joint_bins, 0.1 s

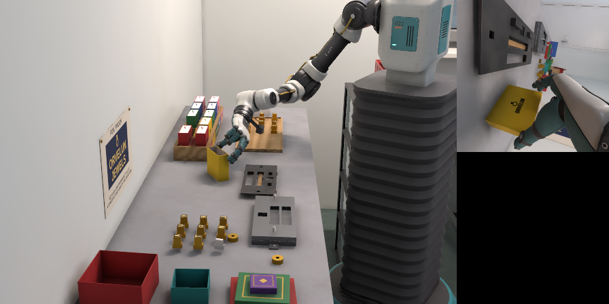R joints 0 35 99 51 -36 -83, 533 -401 76, 72 -37 -59, 47 88 1, 96, tips 15 -12 123, 23 105 124, 6 107 125, -10 41 64, -22 39 59. Torso joints 387. Base. Camera 2030 650 738, -78 -53 -34, -57 82 0

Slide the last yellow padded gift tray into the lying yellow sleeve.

127 129 130 127 128 130 255 128 128 128 128 128 128 128 128 128 128 127 129 128 128 128 128 128 128 128
